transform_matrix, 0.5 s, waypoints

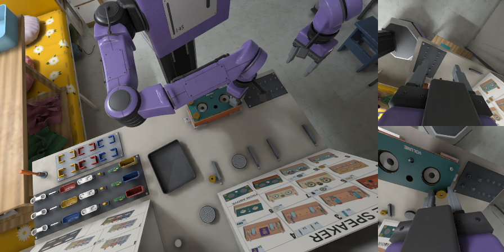R 424 -19 79, 0 0 -100, -30 95 0, 33. L 466 198 141, 0 0 -100, 100 5 0, 63. Base. Camera 643 -291 685, -36 11 -93, 54 83 -11
right matrix: -0.953 -0.302 0.000 0.424 -0.302 0.953 0.000 -0.019 0.000 0.000 -1.000 0.079; gripper: 0.033
left matrix: -0.046 0.999 -0.002 0.466 0.999 0.046 -0.001 0.198 -0.001 -0.002 -1.000 0.141; gripper: 0.063
base: 0.000 0.000 0.000

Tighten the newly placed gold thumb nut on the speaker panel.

right matrix: -0.989 -0.148 -0.001 0.424 -0.148 0.989 0.000 -0.019 0.001 0.001 -1.000 0.079; gripper: 0.000
